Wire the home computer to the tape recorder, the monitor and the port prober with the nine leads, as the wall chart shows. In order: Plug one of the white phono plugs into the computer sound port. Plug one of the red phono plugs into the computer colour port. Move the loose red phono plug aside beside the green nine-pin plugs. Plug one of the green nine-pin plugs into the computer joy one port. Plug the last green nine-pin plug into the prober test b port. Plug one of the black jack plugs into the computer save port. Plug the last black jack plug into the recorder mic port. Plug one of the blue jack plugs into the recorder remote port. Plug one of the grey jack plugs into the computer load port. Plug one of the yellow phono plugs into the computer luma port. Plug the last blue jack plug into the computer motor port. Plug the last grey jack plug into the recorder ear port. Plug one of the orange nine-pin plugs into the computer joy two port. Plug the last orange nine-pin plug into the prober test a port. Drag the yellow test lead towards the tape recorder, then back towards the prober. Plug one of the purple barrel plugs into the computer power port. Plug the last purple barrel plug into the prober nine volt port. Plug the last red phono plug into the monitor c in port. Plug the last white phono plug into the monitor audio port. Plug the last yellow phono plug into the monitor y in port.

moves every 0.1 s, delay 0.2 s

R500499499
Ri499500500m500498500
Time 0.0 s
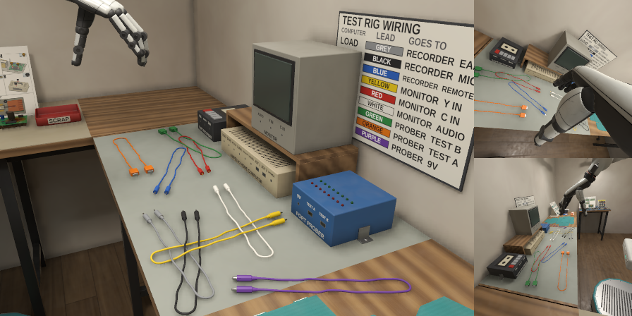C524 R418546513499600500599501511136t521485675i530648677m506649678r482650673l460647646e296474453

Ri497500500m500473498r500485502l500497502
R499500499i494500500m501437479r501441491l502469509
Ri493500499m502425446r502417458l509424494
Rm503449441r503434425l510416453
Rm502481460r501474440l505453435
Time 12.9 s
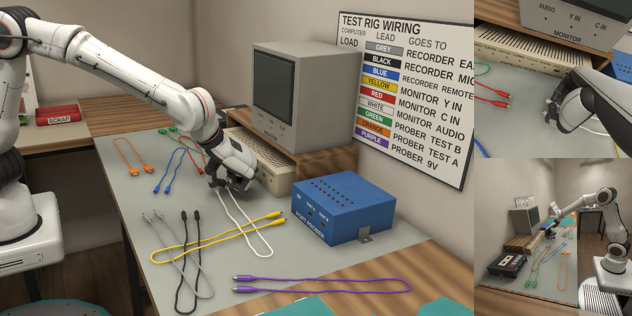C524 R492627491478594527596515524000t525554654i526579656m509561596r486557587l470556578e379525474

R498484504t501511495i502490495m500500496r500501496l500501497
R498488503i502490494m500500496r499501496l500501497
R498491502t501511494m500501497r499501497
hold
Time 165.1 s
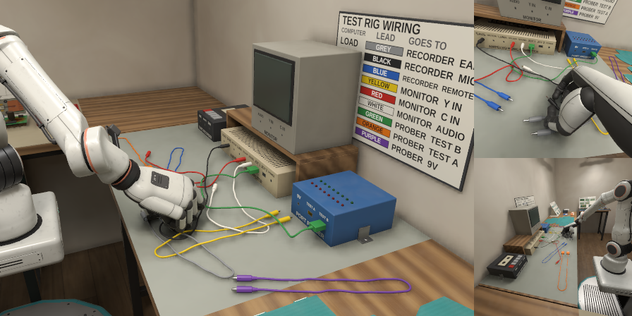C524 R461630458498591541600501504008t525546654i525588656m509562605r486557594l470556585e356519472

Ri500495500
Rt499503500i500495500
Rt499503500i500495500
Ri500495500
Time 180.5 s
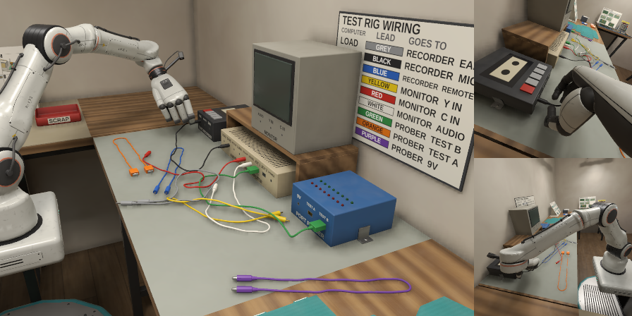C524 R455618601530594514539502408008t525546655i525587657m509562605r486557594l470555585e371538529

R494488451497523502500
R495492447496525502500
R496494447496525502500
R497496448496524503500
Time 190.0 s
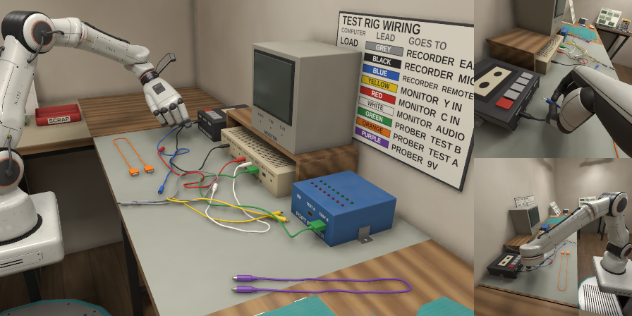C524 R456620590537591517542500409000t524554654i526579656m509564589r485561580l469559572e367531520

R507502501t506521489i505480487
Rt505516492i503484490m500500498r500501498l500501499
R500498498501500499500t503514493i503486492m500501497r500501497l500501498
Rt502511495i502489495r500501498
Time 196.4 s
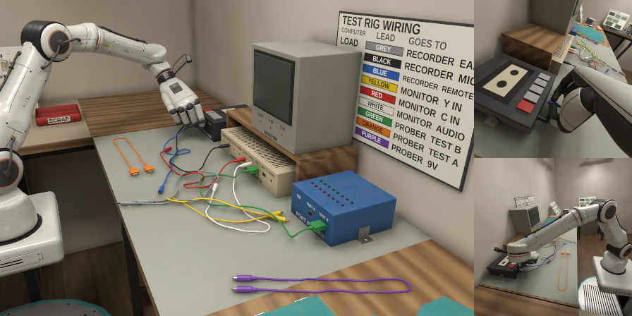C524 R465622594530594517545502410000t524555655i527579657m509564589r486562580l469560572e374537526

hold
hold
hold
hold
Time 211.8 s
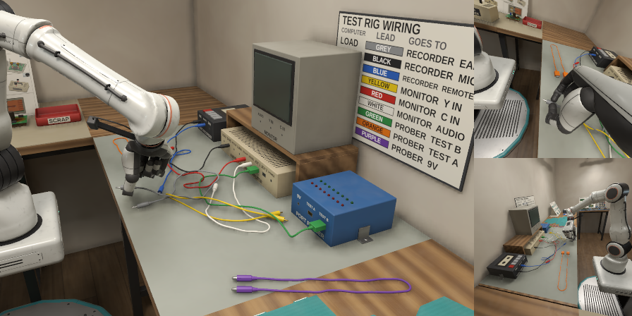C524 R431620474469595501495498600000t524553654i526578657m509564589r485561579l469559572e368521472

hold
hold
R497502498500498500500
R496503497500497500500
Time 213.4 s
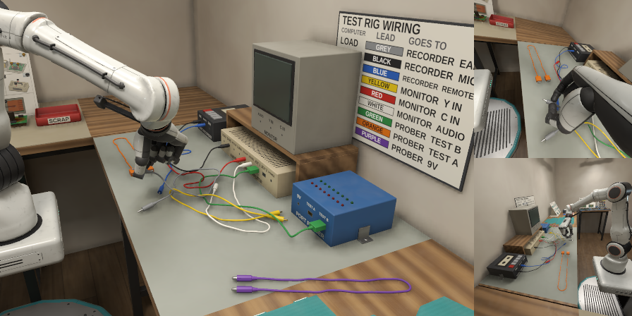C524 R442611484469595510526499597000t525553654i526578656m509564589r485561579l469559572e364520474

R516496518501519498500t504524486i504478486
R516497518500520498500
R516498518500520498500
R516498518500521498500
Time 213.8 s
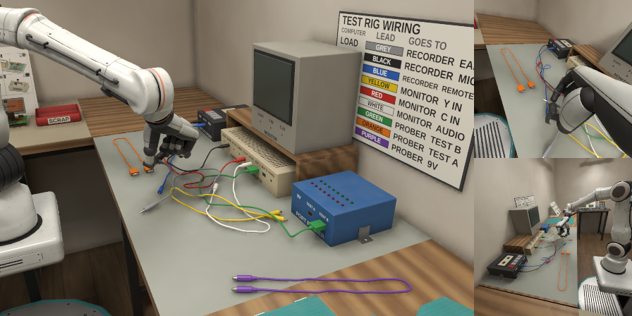C524 R449609492473595518551499586000t525553654i527578656m509564589r485561579l469559572e359519476

R515498519500521498500
R514498519500521498500
R513498519500522498500
R512499518500522498500
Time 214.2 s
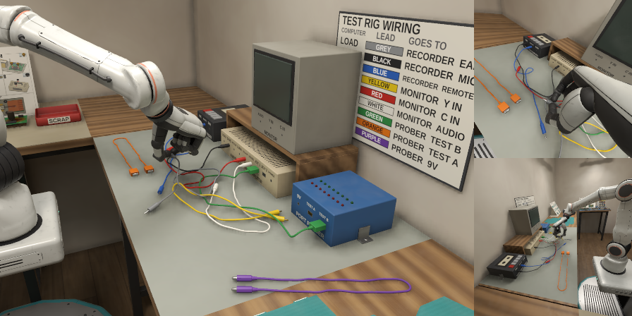C524 R457609500479595525575499566000t525553654i527578656m509564589r485561579l469559572e352518478

R510499517500521498500
R509499518500521498500
R508499518500521498500
R506500517499520499500
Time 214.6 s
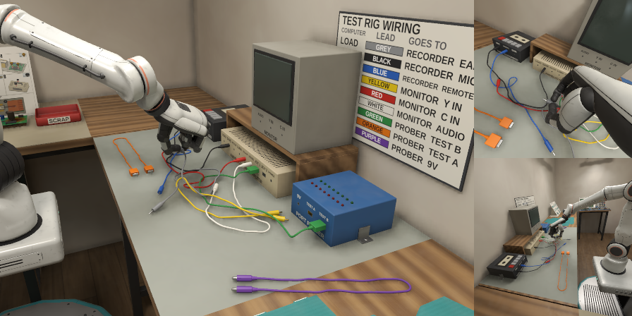C524 R462608508488595530592499540000t525553654i527578656m509564589r485561579l469559572e343518480

R505501516499519499500
R504501516500518499500
R503500516500517498500
R503501514499515499500
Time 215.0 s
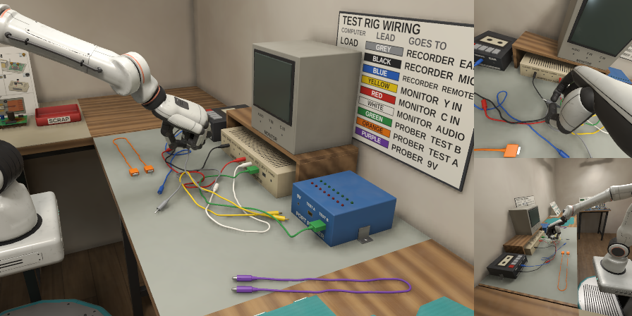C524 R466609515497595532599499511000t525553654i527578656m509564589r485561579l469559572e337518479

R503501513499514499500
R502501513500513499500
R501501513500513500500
R501502513500513500500
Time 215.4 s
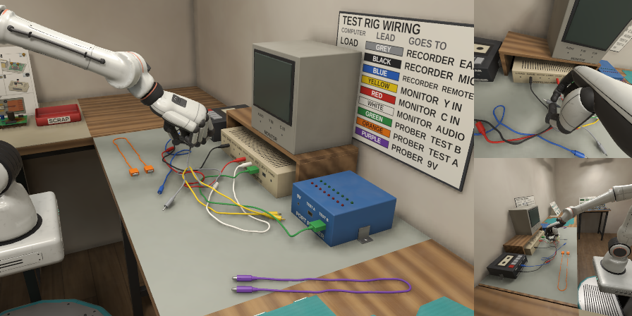C524 R467609521505595531599498490000t525553654i527578656m509564589r485561579l469559572e335519477

R502503513500514500500
R501503513500514500500
R501502514500515500500
R500503515500516500500
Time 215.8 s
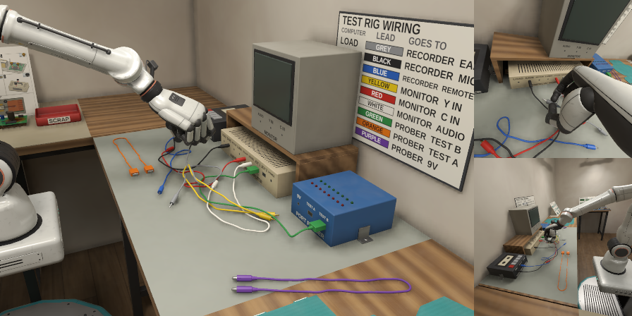C524 R468611527510595529595499470000t525553654i527578656m509564589r485561579l469559572e338518476

R500503516500516499500
R500503515500516499500
R499504515500516500500
R499504515500515500500
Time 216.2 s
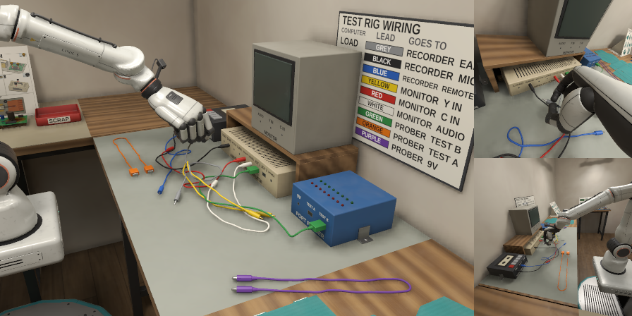C524 R468612533517595526587498451000t525553654i527578656m509564589r485561579l469559572e342518477

R502502517499513500500
R505501520497513500500
R505506522495517500500
R503513521494521499500
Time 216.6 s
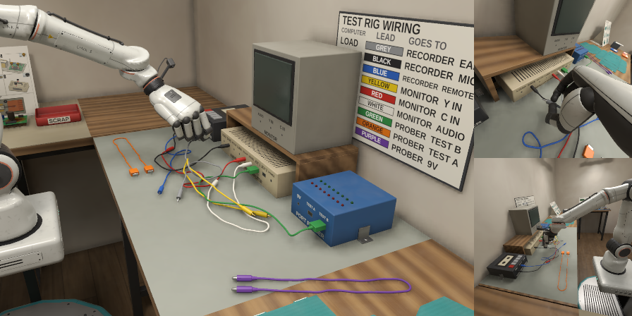C524 R470613541524595519572496431000t524553654i527578656m509564589r485561579l469559572e353518485

R507516519493522499500
R512515516493520499500
R515512512495515499500
R515509508498509500500
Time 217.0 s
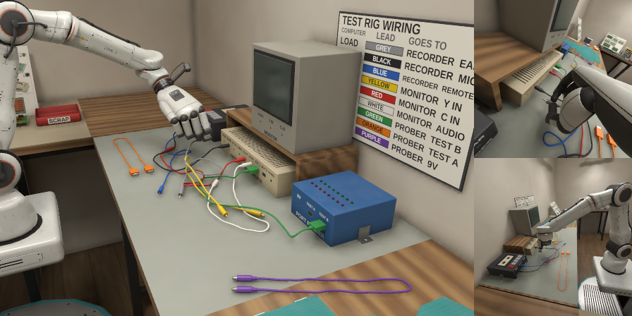C524 R473619548529596501547487413000t524553654i527578656m509564589r485561579l469559572e369524504

R514505505
R512504504500501500500
hold
R501500500
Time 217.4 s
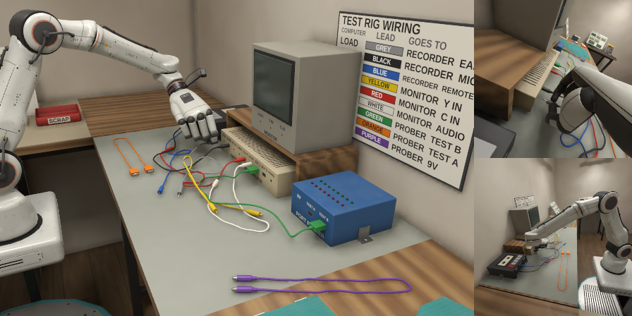C524 R479622551529596496540485410000t524553654i527578656m509564589r485561579l469559572e376530511

hold
Rt505524486i504479487
R500499499
hold
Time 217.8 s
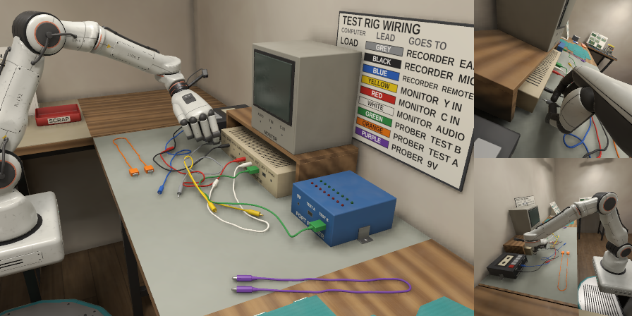C524 R480622551529596496540485410000t525553654i527578656m509564589r485561579l469559572e376530512

hold
hold
hold
R499498498
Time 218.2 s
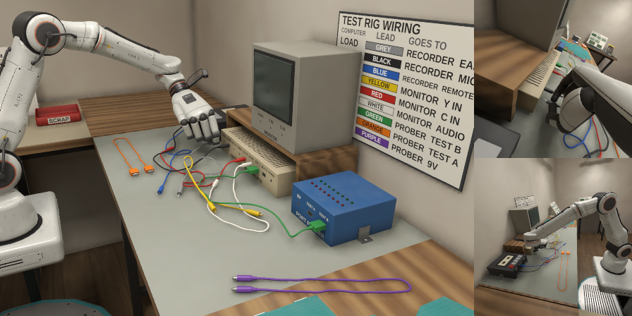C524 R480622551529596496540485410000t525553654i526578656m509564589r485561579l469559572e376530512

hold
hold
hold
hold
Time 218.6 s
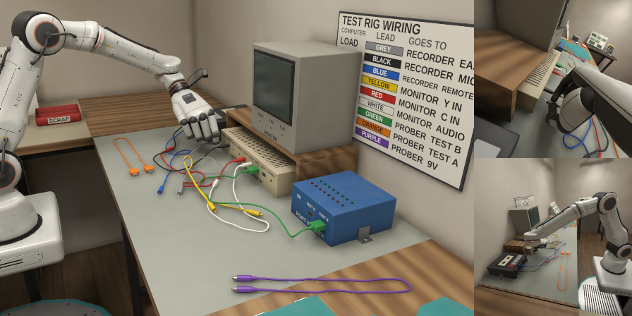C524 R480622551529596496540485410000t525553654i526578656m509564589r485561579l469559572e376530511

hold
hold
hold
hold
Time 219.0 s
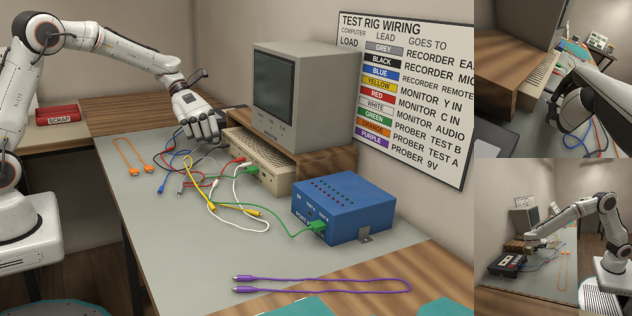C524 R480622551529596496540485410000t525553654i526578656m509564589r485561579l469559572e376530511

R501500500
R502500500
R503500500
R503499500
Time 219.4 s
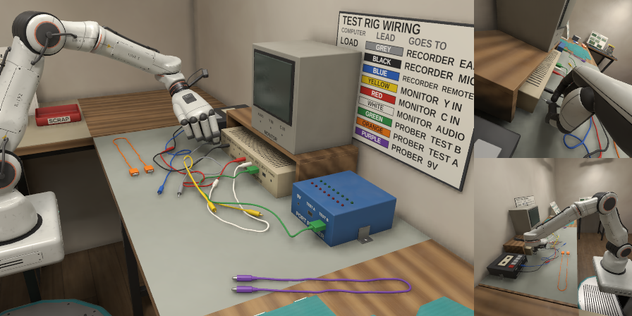C524 R480622551529596496540485410000t525553654i526578656m509564589r485561579l469559572e376530512

R502499500
R502499500
R503499501
R503499501
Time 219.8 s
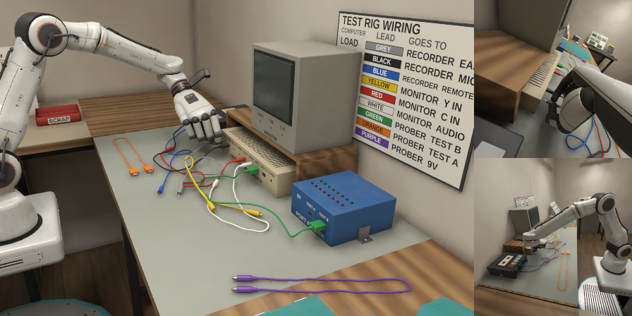C524 R481622552529596496540485410000t525553654i526578656m509564589r485561579l469559572e377531512

R503499501
R503498501
hold
R501499500
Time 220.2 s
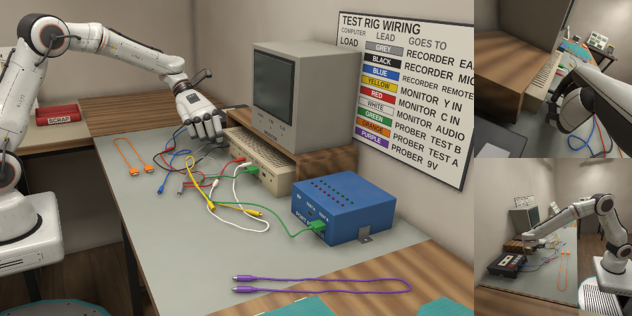C524 R483622553529596496540485410000t525553654i526578656m509564589r485561579l469559572e378531513

hold
hold
hold
hold
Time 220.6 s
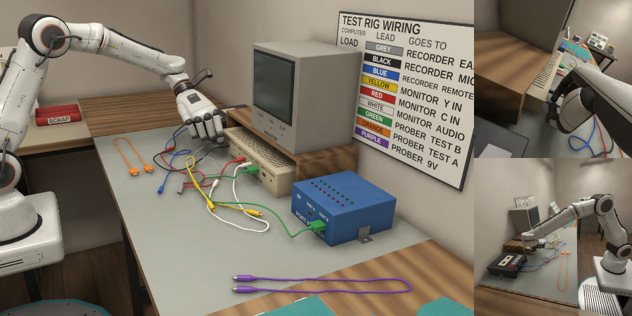C524 R483622553529596496540485410000t525553654i526578656m509564589r485561579l469559572e379532513

hold
hold
hold
hold
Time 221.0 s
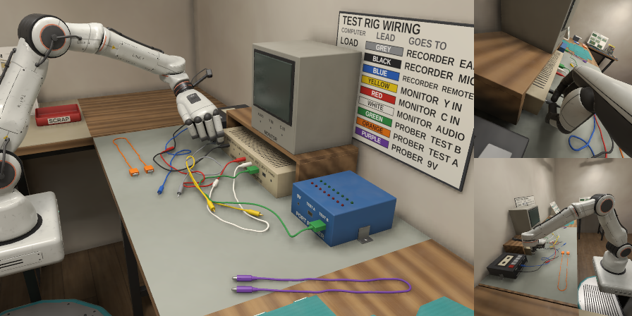C524 R483622553529596496540485410000t525553654i526578656m509564589r485561579l469559572e379532513

hold
hold
R502499500500500501500t506529481i506475483
R503499501499499502500t506530480i506474482
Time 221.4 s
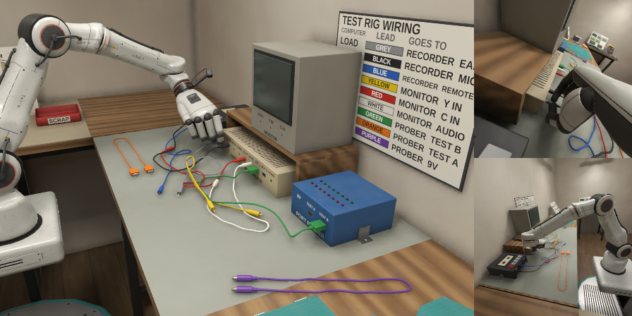C524 R483622553529596496540485410000t525553654i526578656m509564589r485561579l469559572e379532513

R505498501499499502500
R506498502i506473482
R507499502
R507499503
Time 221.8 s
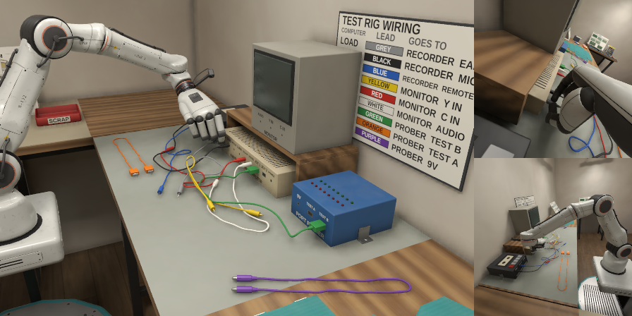C524 R484622553527596496541485410000t524554654i526578656m509564589r485561579l469559572e380533514

R507498503
R509498504t505529481i506472479
R509498504
hold
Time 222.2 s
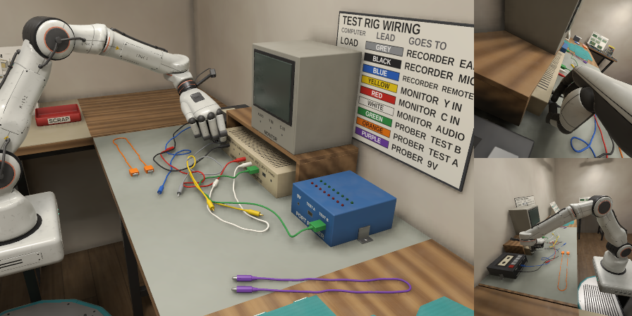C524 R485622554527596496540485410000t522554654i526578657m509564589r485561579l469559572e381534515

hold
hold
hold
hold
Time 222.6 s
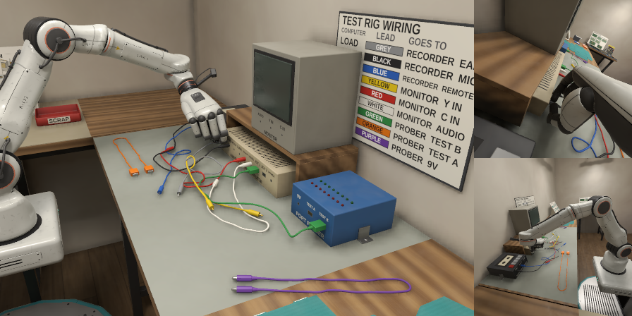C524 R485622554527596496540485410000t521554654i526578657m509564589r485561579l469559572e381534515

hold
R504499501t507526484i506474482
R500499499t503512494i502487493
Rt500499500i501500500
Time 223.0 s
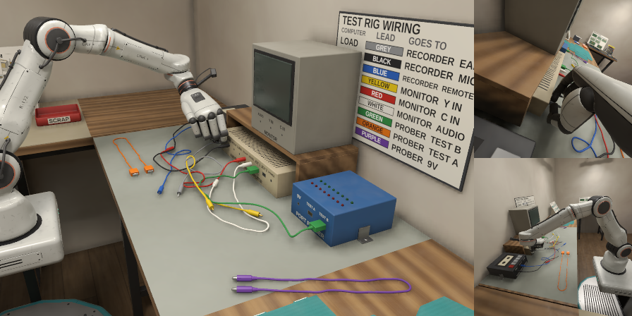C524 R485622554527596496540485410000t521554654i526578657m509564589r485561579l469559572e381533515

R499500499i500501500
R496500498501499499500t500498500i500502500
R492501495504499498500t500498500i499502500
R490501494505500497500t500496500i500504500
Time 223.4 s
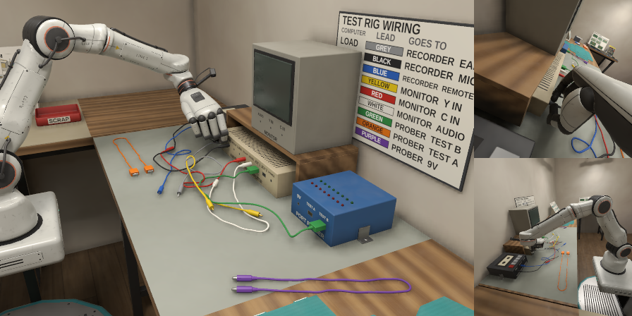C524 R485622554528596497541485410000t521552654i526580657m509564589r485561579l469559572e380532514

R489500494505500497500
R489501494505500497500i500503500
R491501494505500497500t500501500i500502500r501500500l499500500
R495500496t501501500m500498507r501499502l499499502
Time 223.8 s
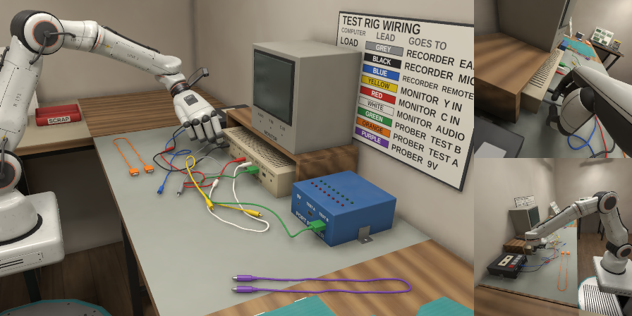C524 R481622552532595503541489409004t521549654i526583657m509564589r485561579l469559572e376529510

R497499498m500499507
Rt502500500i499499500m500500508r500497508l501497507
Rm500500508r499498506l502499504
Rt502500501m500500503l502498507
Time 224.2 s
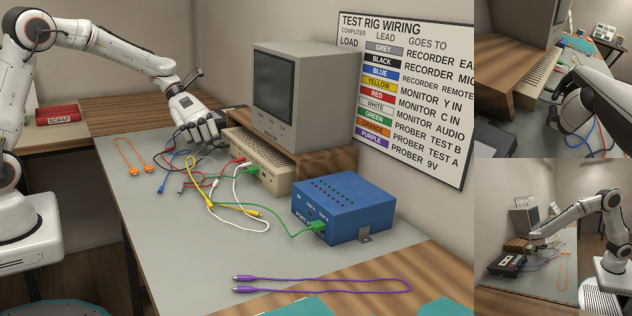C524 R480623551534594506541491409003t522549654i526585657m509563596r486559583l468557575e373527507

Rm500500503r500500503l501499506
R499498499t501498501i500502500m500500503l501499506
R497491498t500498500m500499505r500500503l501500503
R494484496501501500500m500500503r500500503
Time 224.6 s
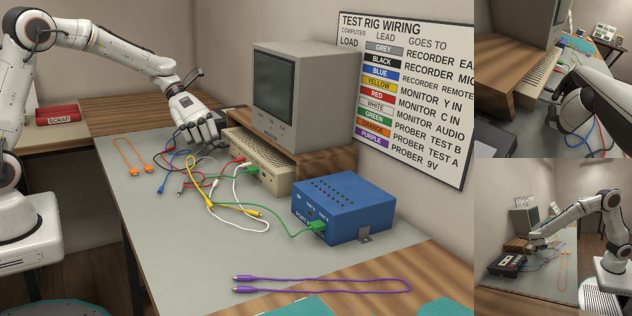C524 R480623551534594506541491409003t524549655i525584657m509562601r486558588l469555583e373527507

R492479486501506500500m500500502r500500503
R491478474501514501500
R494482462502521501500r500499502
R496489454502526501500
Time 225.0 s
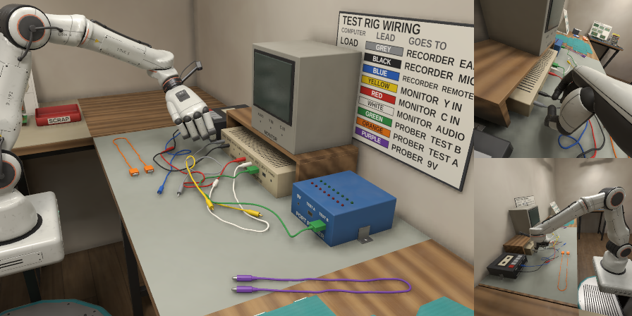C524 R477615546534594504531493405006t524547655i525587657m509562605r486558592l470556585e370525504

R498494450502529501500
R498496450502530501500
R499499449502530502500
R499501449501530502500
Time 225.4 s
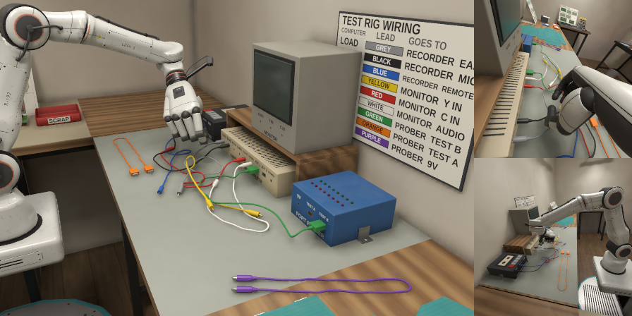C524 R475611526533594494492497400006t524547655i525587657m509562605r486557594l470556585e373525501

R499503449501529502500
R499505450502529501500
R500507449502530501500
R500508451501529502500
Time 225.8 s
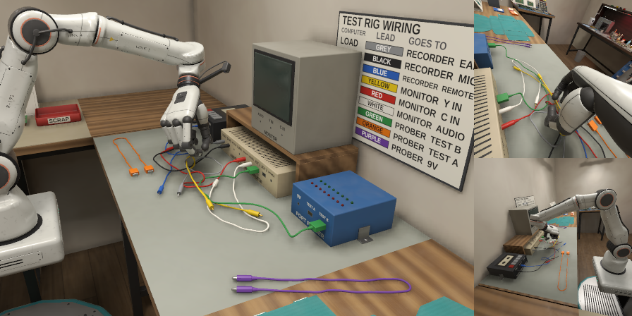C524 R475612504526595485451500413006t524547655i525587657m509562605r486557594l470556585e381527498

R500511455501526502500
R501512462501522501500
R501513472501517500500
R502514482500511500500
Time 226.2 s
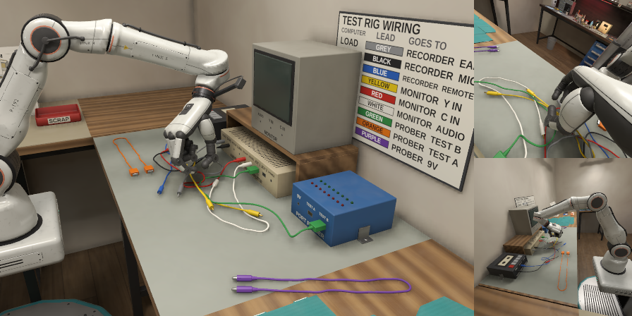C524 R474617485517596479421500439006t524547655i525587657m509562605r486557594l470556585e391531493

R502514489500506500500
R502511494500502500500
R500505497
hold
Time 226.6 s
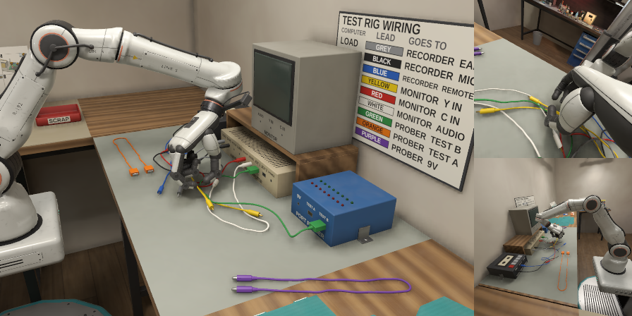C524 R475623479514596478415501448006t524547655i525587657m509562605r486557594l470556585e395534491

R499499500
hold
hold
hold
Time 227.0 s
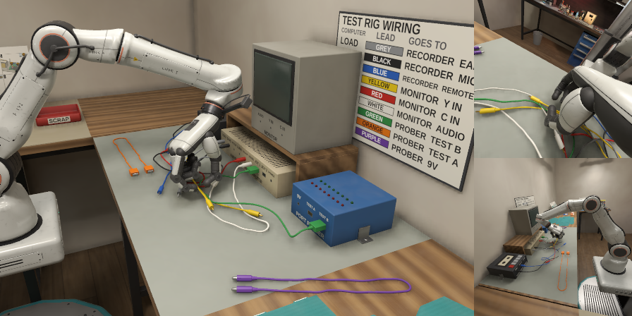C524 R475624479514596478415500448006t524547655i525587657m509562605r486557594l470556585e395534491

R502500492502501496500
R505501485504503491500
R506503480506504488500
R507505480507503488500
R506508484505502492500
